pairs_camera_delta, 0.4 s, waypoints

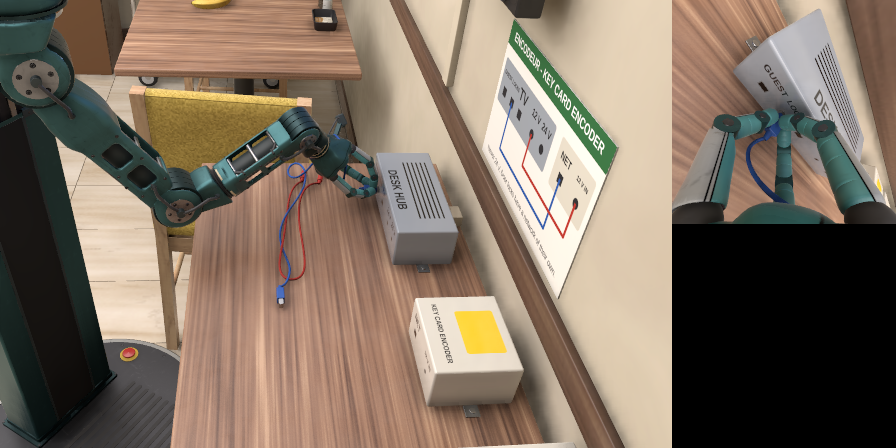R 75 -86 1397, 75 48 46, 38 25 -89, 5, tips 0 -17 152, 2 1 150, -12 7 152. Base. Camera 855, 7 -78 -62

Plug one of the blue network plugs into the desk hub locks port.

position x=+1 y=+0 z=+1 rotation rx=+0.5 ry=+4.1 rz=-5.8 grip=-1 thumb thumb_x=+0 thumb_y=-1 thumb_z=+0 index index_x=+1 index_y=+0 index_z=+0 middle middle_x=-1 middle_y=+0 middle_z=+0 | base forward=+0 left=+0 turn_left=+0.0
